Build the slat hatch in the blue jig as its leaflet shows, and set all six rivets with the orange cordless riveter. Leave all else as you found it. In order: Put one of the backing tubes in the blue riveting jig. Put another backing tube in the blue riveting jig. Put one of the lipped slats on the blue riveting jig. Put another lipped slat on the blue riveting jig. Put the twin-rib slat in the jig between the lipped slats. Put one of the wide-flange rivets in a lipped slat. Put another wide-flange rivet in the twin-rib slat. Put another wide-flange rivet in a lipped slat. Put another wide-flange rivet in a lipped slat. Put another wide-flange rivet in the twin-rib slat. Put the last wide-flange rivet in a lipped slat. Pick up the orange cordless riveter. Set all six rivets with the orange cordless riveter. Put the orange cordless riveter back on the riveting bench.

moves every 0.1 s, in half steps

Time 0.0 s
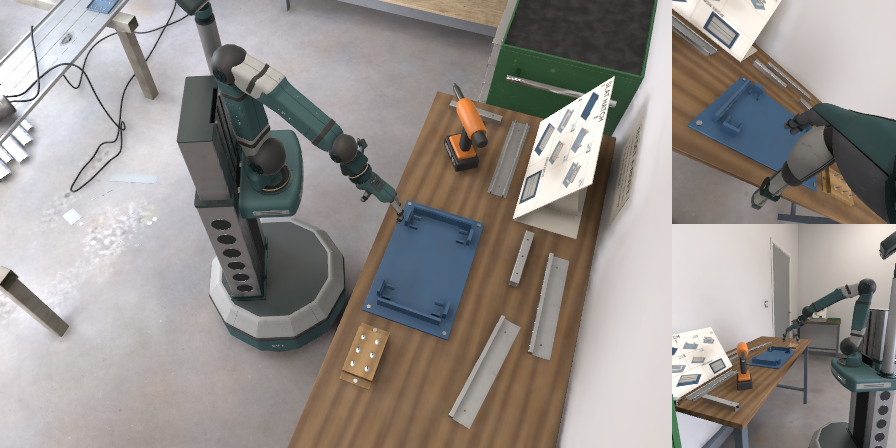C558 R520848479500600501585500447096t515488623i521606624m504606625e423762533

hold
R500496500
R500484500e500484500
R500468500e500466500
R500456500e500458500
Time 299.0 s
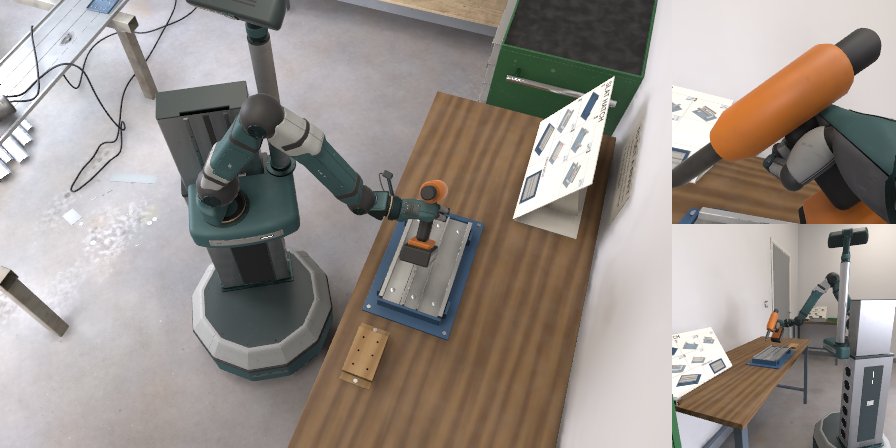C558 R563831462573565520564444448000t527536601i519532589m508524580e449745473

R545494589528488493500
R548494589530488495500
R548494586528488496500
R548494586527488498500
R548494586525488499500
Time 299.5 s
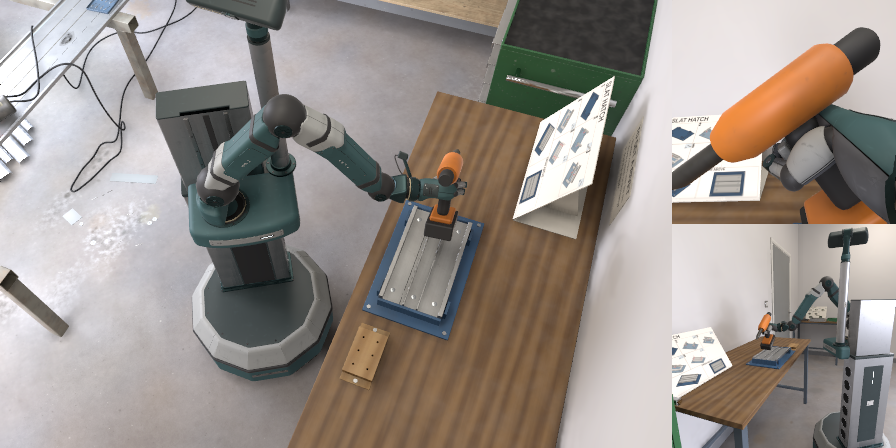C558 R577831487575549545566455439000t527536601i519532589m507524580e461752479

R548494586525488499500
R548494586523488499500
R546494588523488499500
R544494591524488501500
R538496591524488504500
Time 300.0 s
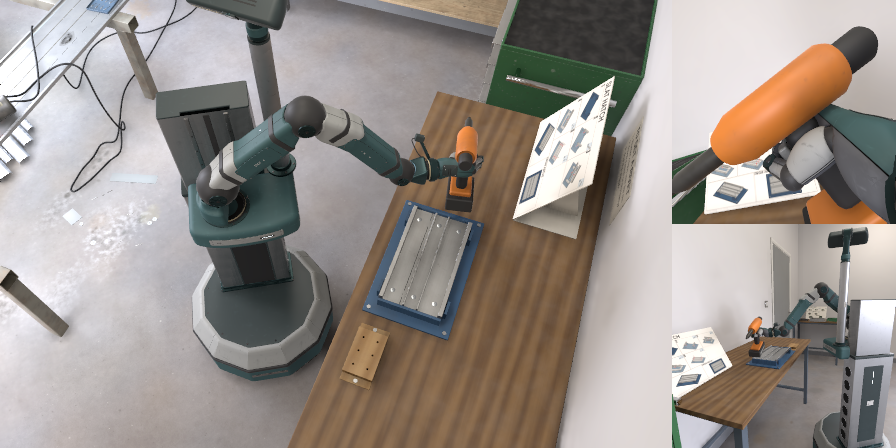C558 R591831513571531564571468437000t527536601i519532589m507524579e471762487

R534498592524488504500
R530500594524488504500
R525500595523488505500
R518500597523488505500
R514500599523486505500
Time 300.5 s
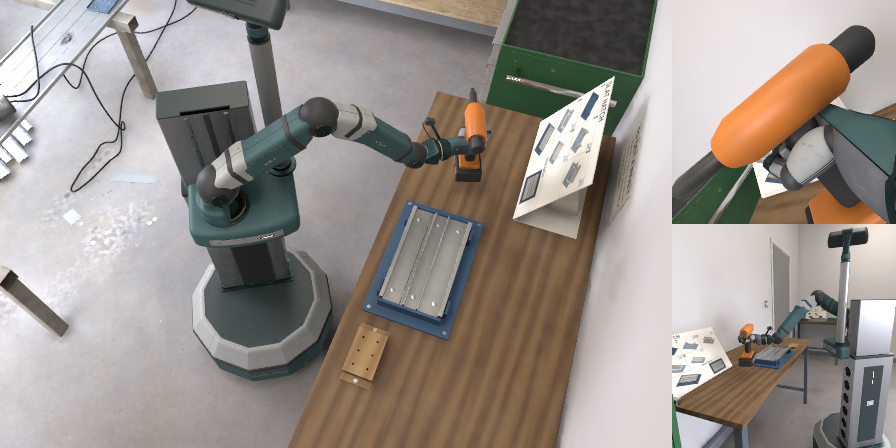C558 R598833540562513578579485440000t527536601i519532589m506524578e479774498

R511502599523486505500
R506504596524486506500
R501514586520488508500
R496524571516490507500
R496528540
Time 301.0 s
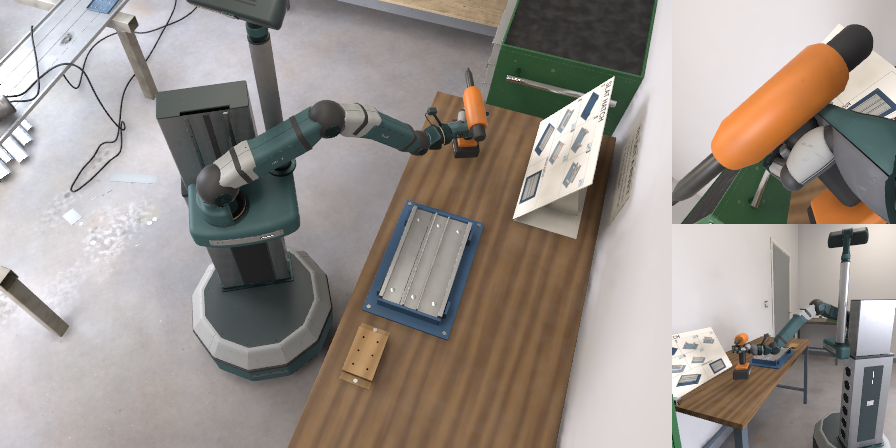C558 R600839563552496585585499448000t527536601i519532589m506524578e483788508

R496526513499498504500
R496514499
R496506499
hold
hold
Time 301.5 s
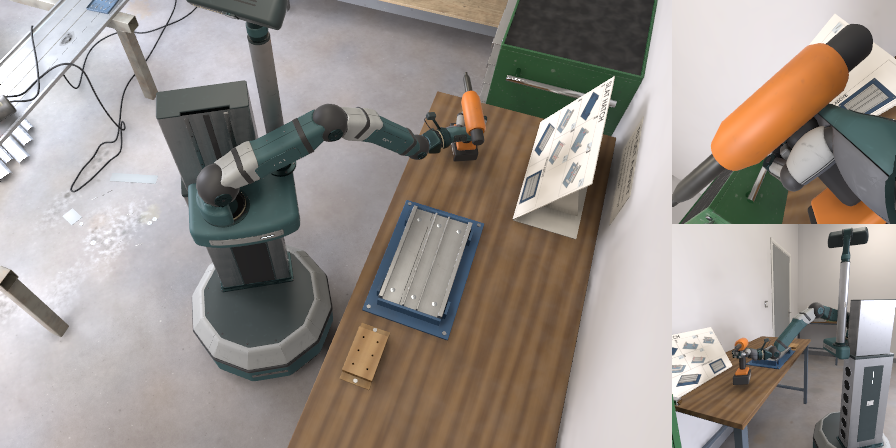C558 R600844564552496585585499448000t527536601i519532589m505524578e484793509

R497490497494500503500
hold
hold
hold
hold
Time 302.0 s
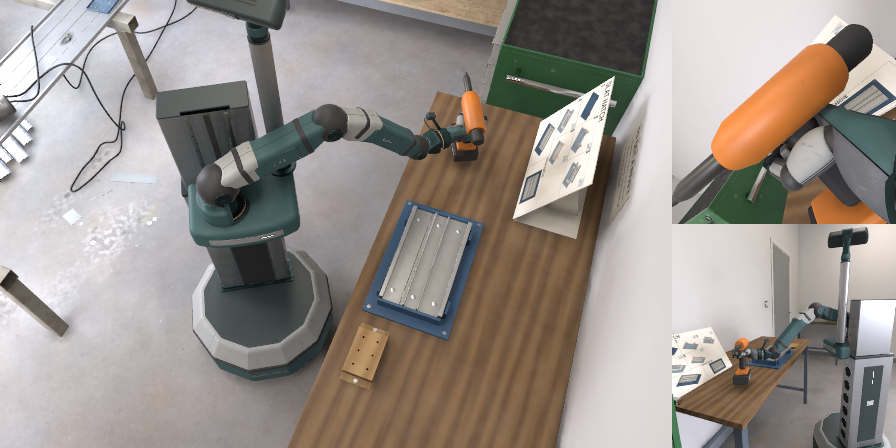C558 R600844564552496585585498448000t527536601i519532589m505524578e484793509

R499490501493500504500
R499488504
hold
hold
hold
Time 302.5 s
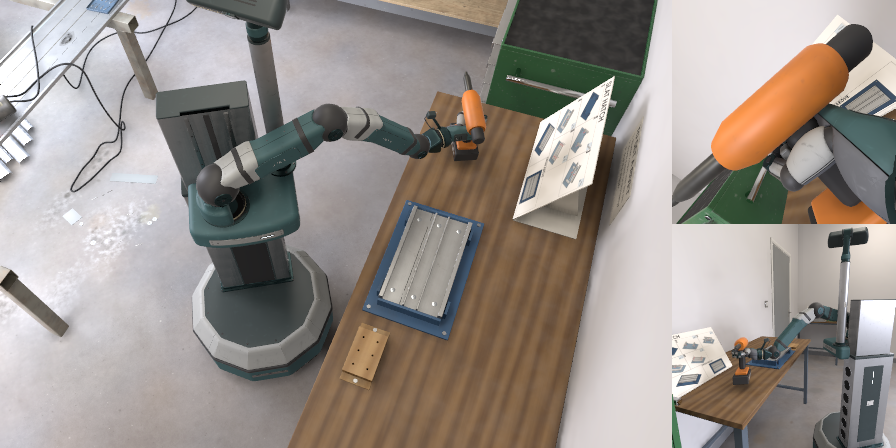C558 R600843564552497585585498448000t527536601i519532589m505524578e484793510

R497502497490500505500
R496514496483500503500
R496522496482500505500
R494520497482500505500
R496516499
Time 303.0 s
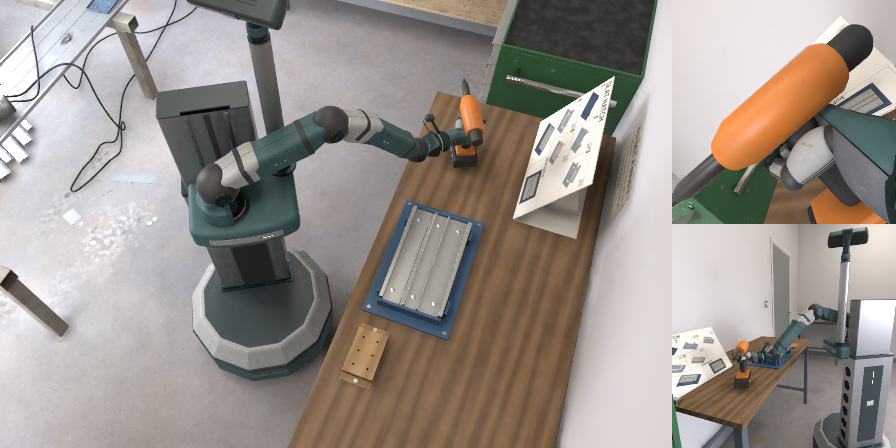C558 R599850564553505585585492448000t527536601i519532589m505524578e485795509

R496512499
R497508497
R497502497
hold
hold
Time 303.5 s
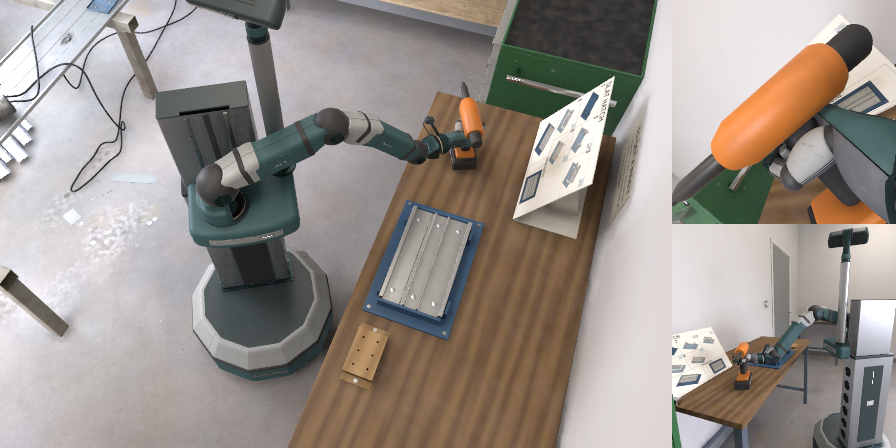C558 R599853564553506585585492448000t527536601i519532589m506524578e485797510

R497498500496500504500
hold
hold
R497502500503500497500t497503496i500500502m501500496
Rt499501498i500500501m500500498
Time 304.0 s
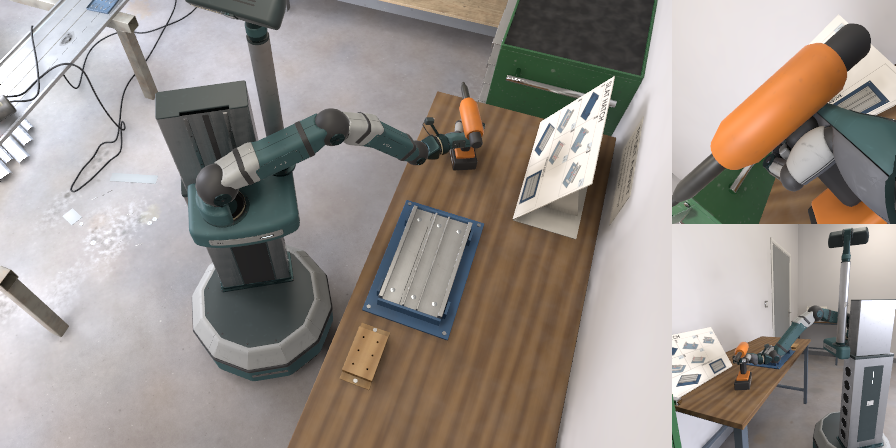C558 R599853563553504585585491448000t528536601i519532589m506524578e486798510

Rt500499500i500501500m500501500
Rt500498501i500502502m500503502
Rt500497502i501503503m500504502
Rt499477518i503529529m500531531
Rt490452520i503551537m499569543
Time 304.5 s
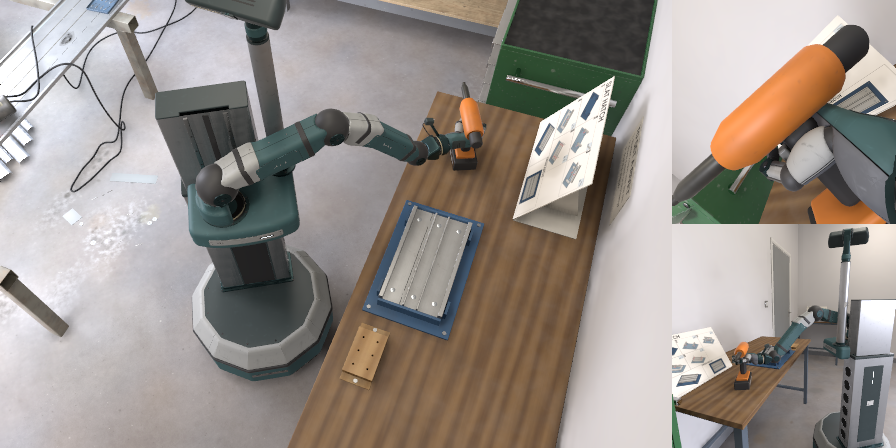C558 R599852563553505585585492448001t529524613i521544607m505537597e486798510

Rt487453515i502556531m499589534
R497504503t485467501i500545510m499551516
Rt487486494i499522499m499520501
Rt491495496i499514497m500500502
Rt494499498m500502501
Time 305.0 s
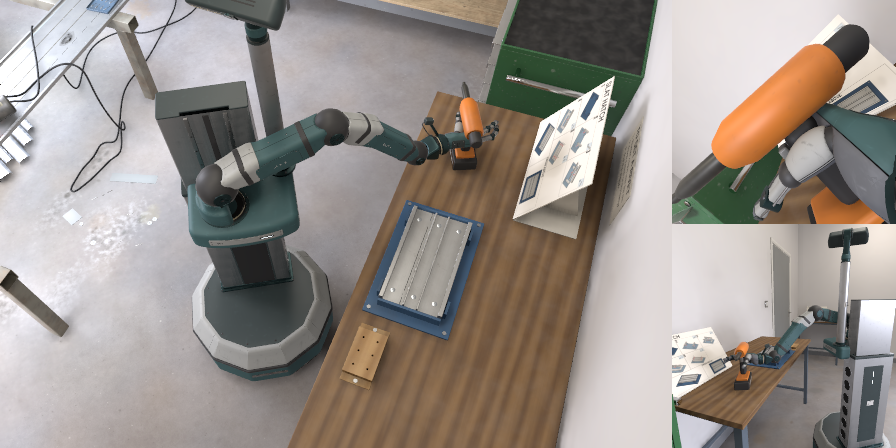C558 R599853563553505585585492448096t509481619i521602625m504605625e485797510

Rt494502500
Rt501506503i500502499
Rt504507504
Rt506507504
Rt505506503
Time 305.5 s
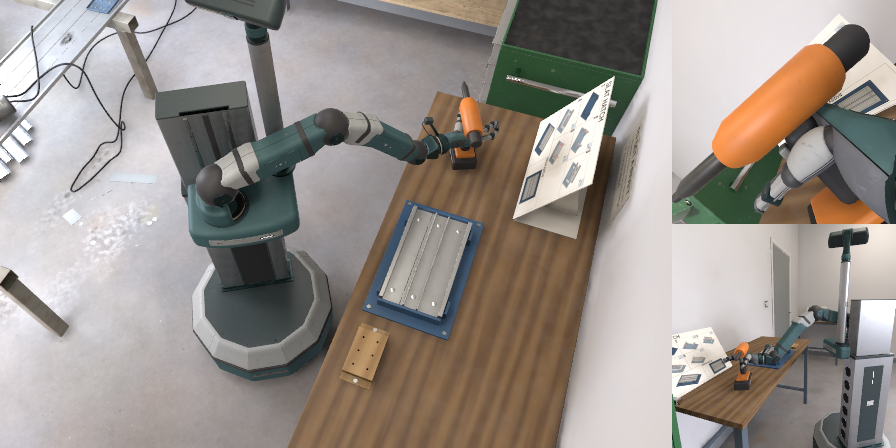C558 R599853564552505585585492448096t511487622i521602625m504606625e485797510

Rt504504502
Rt506503501
hold
R501504490t504501500
R495504473499504501500
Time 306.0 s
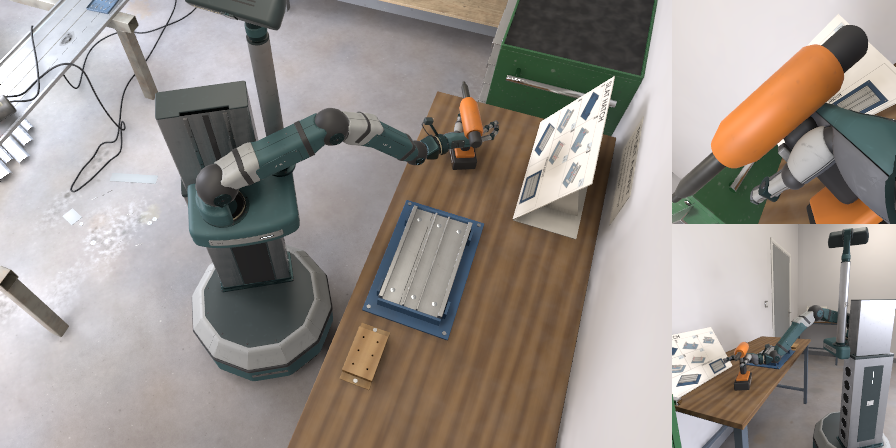C558 R599853563553505585585492448096t518491624i521602626m504606625e485797510

R490502455500506500500t499498500
R487500441500508500500t497498500
R487502435500508500500t497498500
R486500427500510500500
R486500418500510500500t499500500
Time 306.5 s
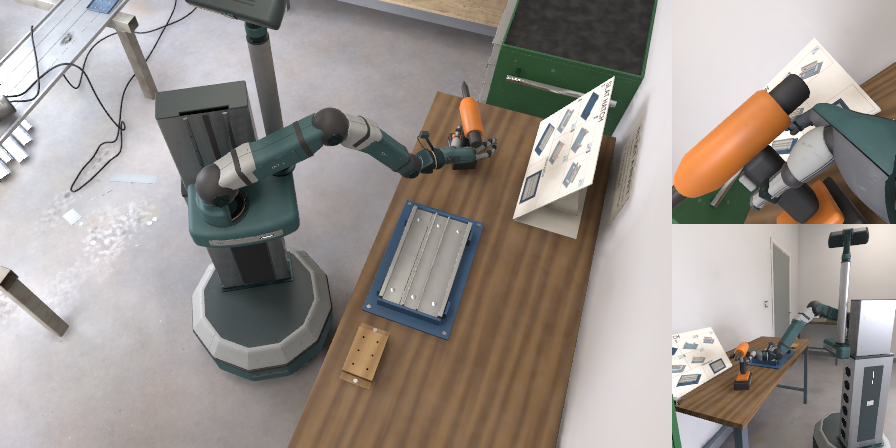C558 R595853545559505580581492441096t516486623i521602625m504606625e485790504

R482500411500512500500
R472494413500512500500
R454480424500510500500
R439466437500508500500
R432462450500506500500
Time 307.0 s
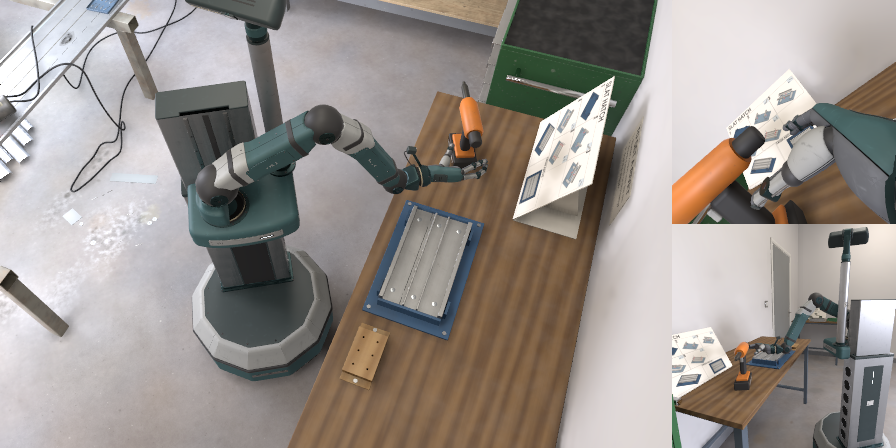C558 R584848524567506574575492434096t515488623i521602625m504606625e482778495

R437466462500504500500
R453476477
R468486487500502500500
R481492493
R490496496
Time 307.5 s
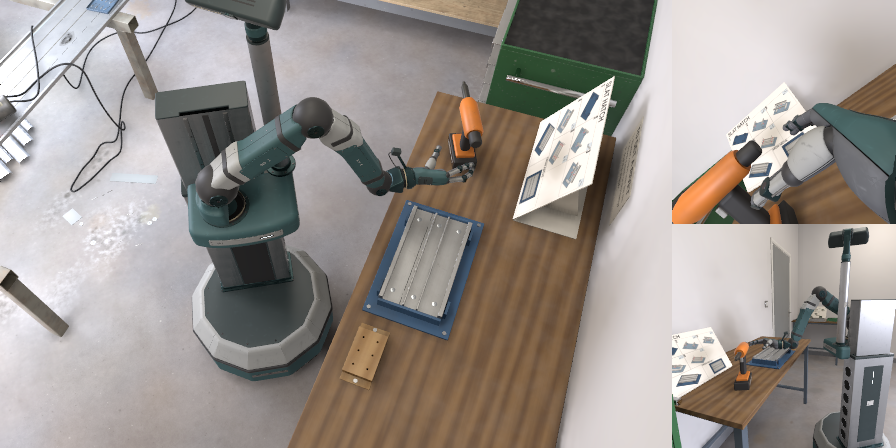C558 R574843518568506573573492432096t515488623i521602626m504606625e476768492

hold
R499498501
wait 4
R501500501
R503502500
hold
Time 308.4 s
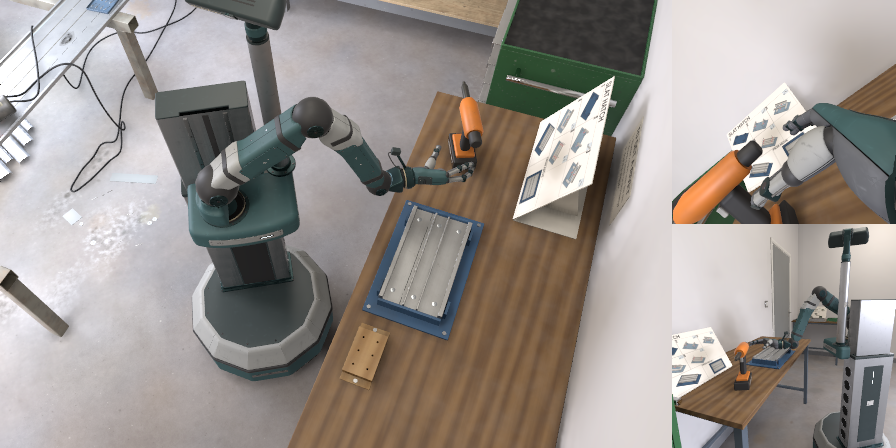C558 R574843518568506573573492432096t515488623i521602626m504606625e476768492

hold
hold
hold
hold
hold
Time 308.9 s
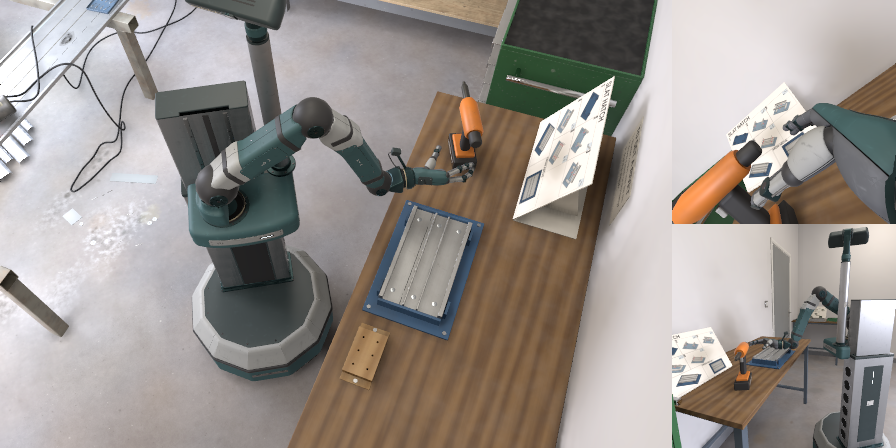C558 R574843518568506573573492432096t515488623i521602625m504606625e476768492

hold
hold
hold
hold
hold
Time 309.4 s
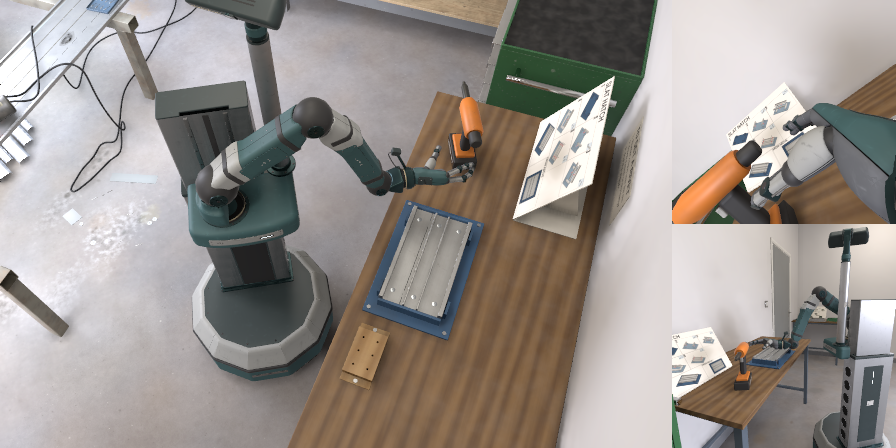C558 R574843518568506573573492432096t515488623i521602625m504606625e476768492

done
